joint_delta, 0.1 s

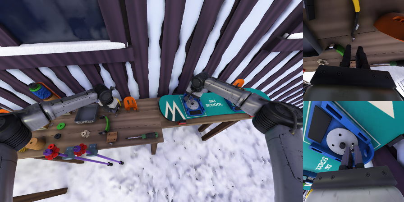R joints 81 42 -95 72 87 -78 71, 626 -327 85, 0 0 -100, 64 77 0, 10. L joints 89 34 -108 83 91 -71 30, 592 206 83, 0 0 -100, -33 -94 0, 16. Torso joints 300. Base. Head -6 55. Camera 232 -8 659, 57 -6 -82, -11 -99 0

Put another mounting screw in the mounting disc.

R497498502494506500495491 L496502499504496503503500 B500500500
